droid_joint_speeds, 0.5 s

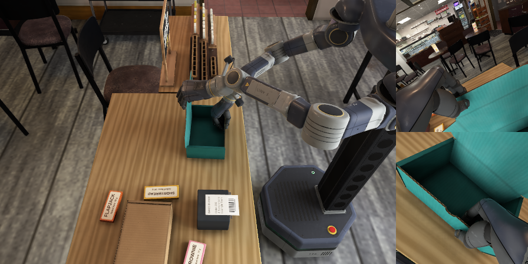R joints 32 50 -77 83 41 -73 44, 518 -70 824, -28 14 -95, 96 10 -27, 0, tips 17 40 124, 21 54 126, 4 52 123, -12 48 122, -28 50 109. L joints 23 105 -104 76 63 -36 73, 678 17 1079, 27 -28 -92, -94 10 -31, 0, tips 15 -37 124, 22 -51 126, 5 -51 124, -12 -49 122, -28 -50 109. Torso joints 586. Base. Camera 667 824 1843, -2 -65 -76, -100 3 0

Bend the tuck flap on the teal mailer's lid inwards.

[0.00, 0.00, 0.00, -0.01, 0.00, 0.01, 0.00, 1.00, 0.000, 0.000, 0.000, 0.000, 0.000, 0.000, 0.000, 0.000, 0.000, 0.000, 0.000, 0.000, 0.000, 0.000, 0.000, 0.27, -0.44, 0.11, 0.56, -1.66, -0.20, 0.94, 1.00, 0.000, 0.000, 0.000, 0.000, 0.000, 0.000, 0.000, 0.000, 0.000, 0.000, 0.002, 0.001, 0.000, 0.000, 0.000, 0.003, 0.000, 0.000, 0.000]
